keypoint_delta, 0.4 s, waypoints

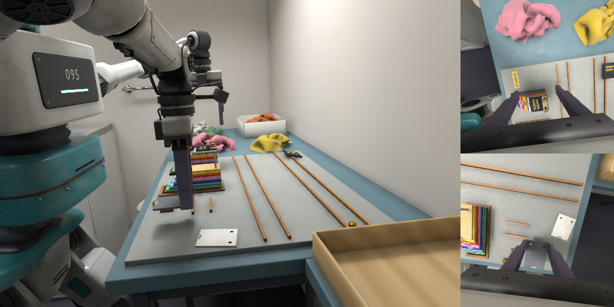R -102 223 528, 0 100 0, 10 0 -99, 55. L -93 136 949, 0 100 0, 100 0 9, 96. Base. Camera 294, -2 26 97, 100 7 0

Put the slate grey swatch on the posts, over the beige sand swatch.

R513459641503500493500501510 L500500500500500500500500500 B500500500
